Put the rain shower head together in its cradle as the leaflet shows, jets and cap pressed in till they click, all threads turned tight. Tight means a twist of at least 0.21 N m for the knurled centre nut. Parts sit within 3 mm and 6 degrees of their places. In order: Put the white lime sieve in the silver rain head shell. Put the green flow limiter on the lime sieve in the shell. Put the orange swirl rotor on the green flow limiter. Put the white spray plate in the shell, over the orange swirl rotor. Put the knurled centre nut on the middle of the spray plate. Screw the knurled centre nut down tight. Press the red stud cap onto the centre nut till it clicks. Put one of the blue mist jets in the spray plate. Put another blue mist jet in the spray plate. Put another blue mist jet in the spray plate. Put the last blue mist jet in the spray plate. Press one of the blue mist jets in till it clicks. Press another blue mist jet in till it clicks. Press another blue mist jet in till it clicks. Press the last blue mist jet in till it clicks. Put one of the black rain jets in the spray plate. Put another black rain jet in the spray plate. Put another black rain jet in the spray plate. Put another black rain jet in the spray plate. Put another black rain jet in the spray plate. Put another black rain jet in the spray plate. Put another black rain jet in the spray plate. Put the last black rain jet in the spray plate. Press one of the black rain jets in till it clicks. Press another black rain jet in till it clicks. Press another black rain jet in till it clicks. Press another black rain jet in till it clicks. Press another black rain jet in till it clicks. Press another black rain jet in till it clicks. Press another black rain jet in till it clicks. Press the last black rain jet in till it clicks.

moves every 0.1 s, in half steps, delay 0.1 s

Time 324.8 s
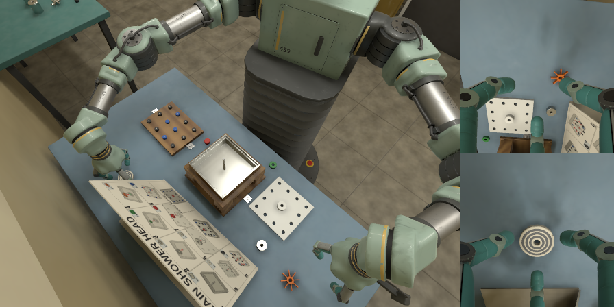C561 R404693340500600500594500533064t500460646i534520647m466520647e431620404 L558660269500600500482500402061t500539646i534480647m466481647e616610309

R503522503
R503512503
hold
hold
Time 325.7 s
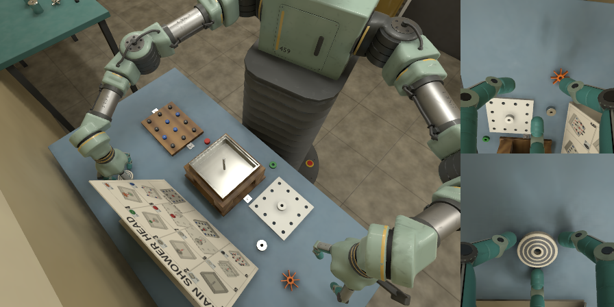C561 R404699340500600500594500534057t500464646i531518647m469518647e431623404 L558660269500600500482500402061t500539646i534480647m466481647e616610309

Rt500505500i496497500m504497500
Rt500505500i495498500m504498500
Rt500505500i495498500m505498500
Rt500505499i493496498m507496498
Rt500515494i481489491m520489491
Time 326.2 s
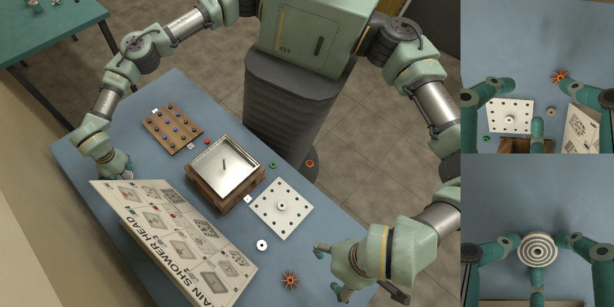C561 R404699340500600500594500534047t500469647i528516647m472516647e431623404 L558660269500600500482500402061t500539646i534480647m466481647e616610309

Rt500524489i470482483m531482483
Rm529484484
Rt500516493i477487488m523488488
Rt500517492i476487487m523487487
R501502504t500518492i475486486m524487486
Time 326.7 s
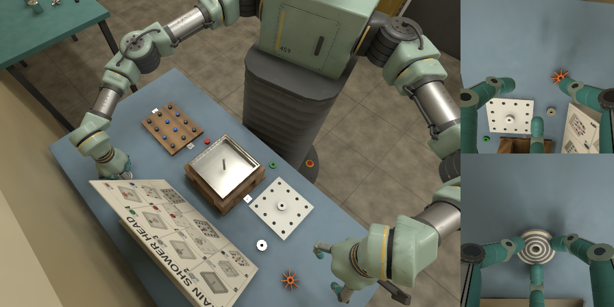C561 R404698340500600499594500533036t500474645i523513645m477512645e431623404 L558660269500600500482500402061t500539646i534480647m466481647e616610309

R501498504t500519491i474485485m525486485
R501494504t500520491i473485485m526486485
R503488505t500520490i472484484m527485484
R508472508500498500500
R520454516
R548440528500494500500
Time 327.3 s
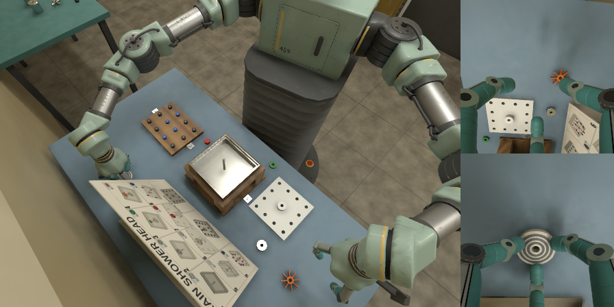C561 R405697340500600500594500534036t500474645i523513645m477512645e431622405 L558660268500600500482500402061t500539646i534480647m466481647e616611309

R573434543500492500500
R602430552500488500500
R622426556500486500500
R637426552502484500500
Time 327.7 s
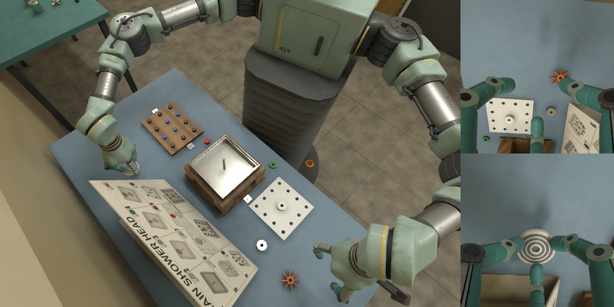C561 R415687345500600499593501538036t500474645i523513645m477512645e424614415 L558660269500600500482500402061t500539646i534480647m466481647e616610309

R646424544501484498500
R649426533501482498500
R652426520501482498500
R654430508502482500500
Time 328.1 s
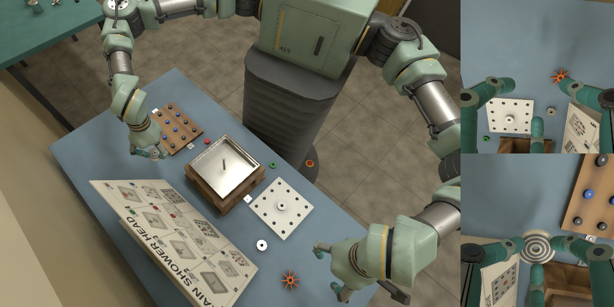C561 R438675353499600499589501546036t500474645i523513645m477512645e421607422 L558660269500600500482500402061t500539646i534480647m466481647e616610309

R655430495502482500500
R656434482501482498500
R653436471500482498500
R643444463500484498500
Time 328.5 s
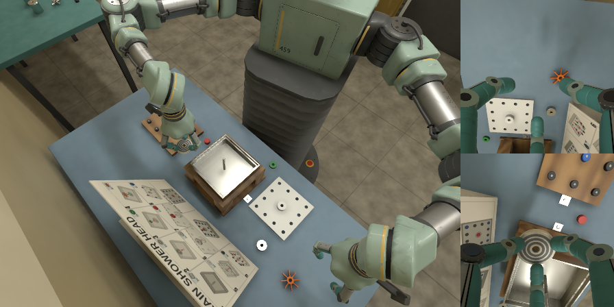C561 R463664353499600500583501555036t500474645i523513645m477512645e426601412 L558660269500600500482500402061t500539646i534480647m466481647e616610309

R628454460500486500500
R601468464500490498500
R572482473500492498500
R539492483
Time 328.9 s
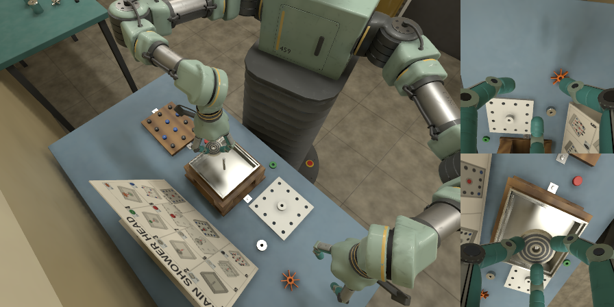C561 R486656346499600500578501562036t500474645i523513645m477512645e437596397 L558660268500600500482500402061t500539646i534480647m466481647e616610309

hold
R504498499
hold
hold
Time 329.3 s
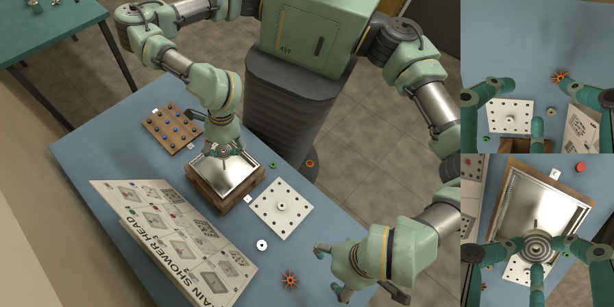C561 R491655343500600500577500564036t500474645i523513645m477513645e440596393 L558660268500600500482500402061t500539646i534480647m466481647e616610309

hold
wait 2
R497498505
hold
hold
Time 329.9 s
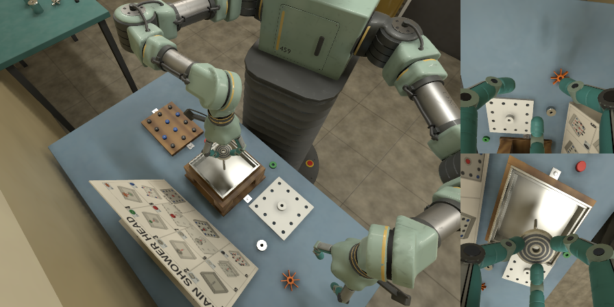C561 R491655343500600499577500564036t500474645i523513645m477513645e440596393 L558660268500600500482500402061t500539646i534480647m466481647e616610309

hold
R499516502
R498534500
R498548500
R499544502500496500500
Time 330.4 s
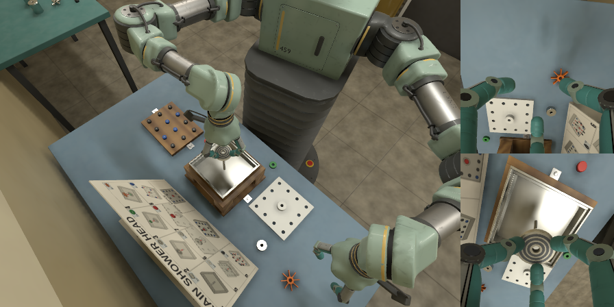C561 R491657343500600500577500564036t500474645i523513645m477513645e440597393 L558660268500600500482500402061t500539646i534480647m466481647e616610309

R501532504500476500500
R501520504500454500500
R501510504500436500500
R499508502500434500500
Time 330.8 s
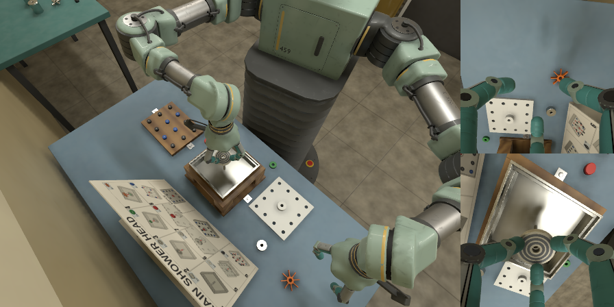C561 R491664343500600500570500572036t500474645i523513645m477513645e440601392 L558660268500600500482500402061t500539646i534480647m466481647e616610309

R499504504500452500500
hold
hold
hold
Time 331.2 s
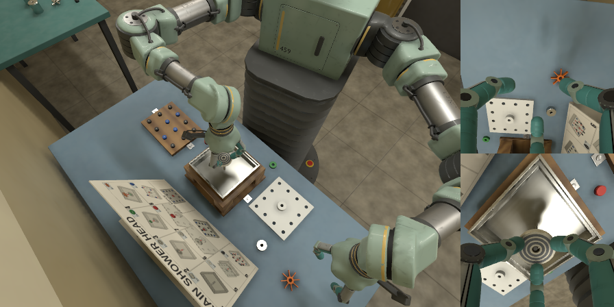C561 R491665343500600500545500589036t500474645i523513645m477512645e440600392 L558660268500600500482500402061t500539646i534480647m466481647e616610309

R499498502
hold
R499508502
R499526504
R499546504
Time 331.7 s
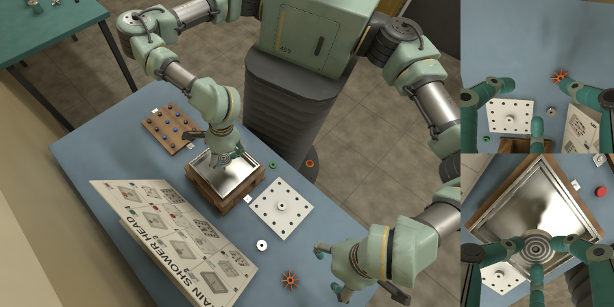C561 R491666343500600500545500590036t500474645i523513645m477512645e440600392 L558660268500600500482500402061t500539646i534480647m466481647e616610309

R499560504
R499562504
R499560504
R499548504
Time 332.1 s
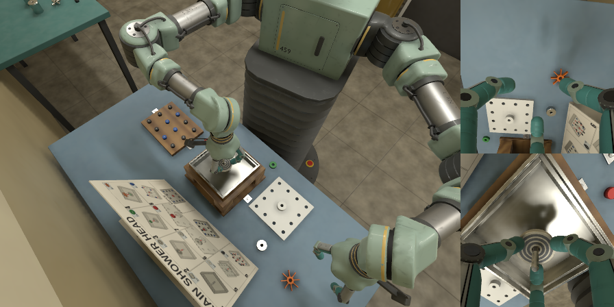C561 R491676343500600500544500590036t500474645i523513645m477512645e440606392 L558660268500600500482500402061t500539646i534480647m466481647e616610309

R499536504
R499522504
hold
hold
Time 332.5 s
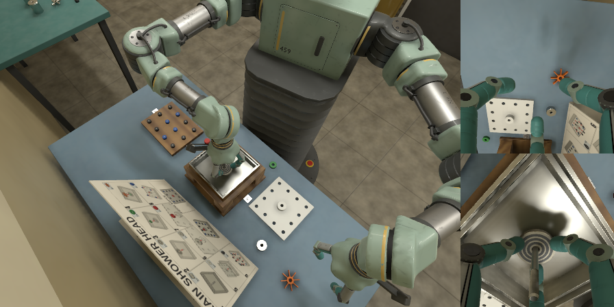C561 R491682343500600500545500590036t500474645i523513645m477512645e440611391 L558660268500600500482500402061t500539646i534480647m466481647e616610309

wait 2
Rt500519491i475485485m525486485
Rt500508497i488493494m513494494
Rt500494501i503502500m497503500
Rt500489501i509505501m491506501
R499498502t500488502i511507502m489507502
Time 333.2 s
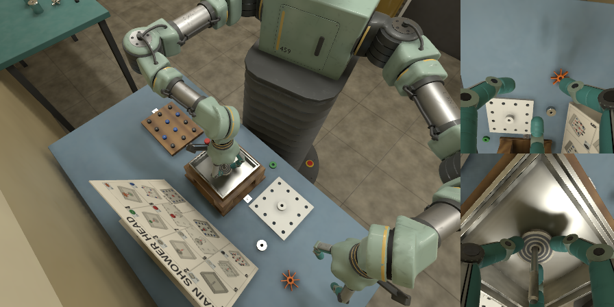C561 R491682343500600500545500590038t500472645i523513645m477513645e440611391 L558660268500600500482500402061t500539646i534480647m466481647e616610309

Rt500490502i508505502m492505502
Rt500497501
Rt500501500
hold
hold
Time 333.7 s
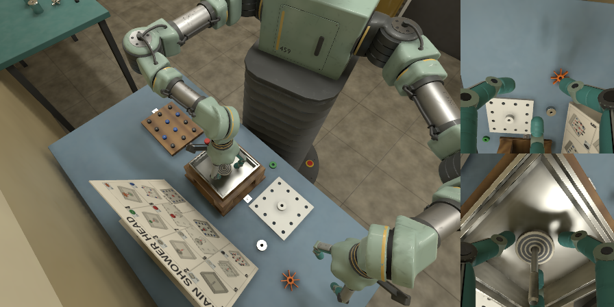C561 R491682343500600500545500589060t500461647i532519647m468519647e440611391 L558660268500600500482500402061t500539646i534480647m466481647e616610309

R499490504
R499474504
R499452502
R500432502
R513416505500498500500
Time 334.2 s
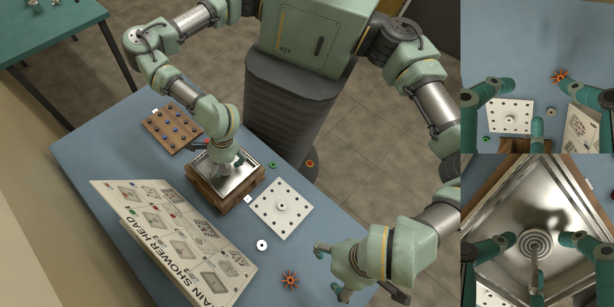C561 R491680343500600500545500590059t500463647i532519647m468519647e440609392 L558660268500600500482500402061t500539646i534480647m466481647e616610309

R536406512500496500500
R571418523500490500500
R610448532500486500500
R636488538500484500500
